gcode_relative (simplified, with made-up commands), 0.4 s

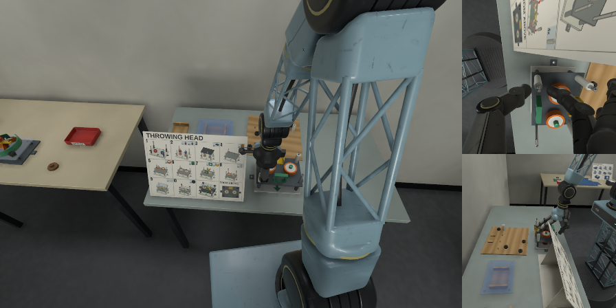R 495 5 964, 6 0 -100, 98 -21 6, 29, tips 0 -27 176, 30 124 157, 0 25 178, -30 125 157. Base. Camera 15 194 1713, 61 -8 -79, -12 -99 0

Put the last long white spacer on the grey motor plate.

G91 G1 X63.7 Y-49.6 Z28.7 A0.1 B0.8 C-4.3 S29.4
